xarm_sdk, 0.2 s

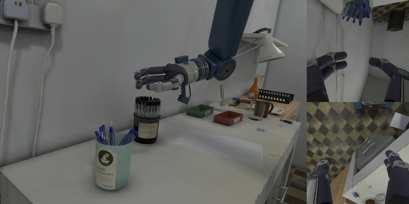R 659 -225 941, 0 0 -100, 0 100 0, 126, tips 0 -75 146, 12 74 147, -12 74 147. L 410 611 1061, -37 90 -25, -92 -38 -2, 47, tips 0 33 130, 12 -31 131, -12 -31 131. Camera -99 649 1136, 97 -13 -22, -12 -99 9
right.set_servo_cartesian([658.6, -224.7, 941.4, -180.0, -0.2, 180.0])
right.set_gripper_position(850)
right.move_thumb(0.0, -74.9, 145.6)
right.move_index(11.5, 73.6, 146.7)
right.move_middle(-11.5, 73.6, 146.7)
left.set_servo_cartesian([410.3, 610.8, 1060.8, -176.3, 75.6, -63.9])
left.set_gripper_position(314)
left.move_thumb(0.0, 32.7, 130.3)
left.move_index(11.5, -30.9, 130.9)
left.move_middle(-11.5, -31.2, 130.5)

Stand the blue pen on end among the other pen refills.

right.set_servo_cartesian([659.0, -224.6, 941.3, -180.0, -0.1, 180.0])
left.set_servo_cartesian([417.5, 596.1, 1070.8, -178.3, 74.8, -65.9])
left.set_gripper_position(313)
left.move_thumb(0.0, 32.6, 129.2)
left.move_index(11.5, -31.1, 130.9)
left.move_middle(-11.5, -31.0, 131.2)
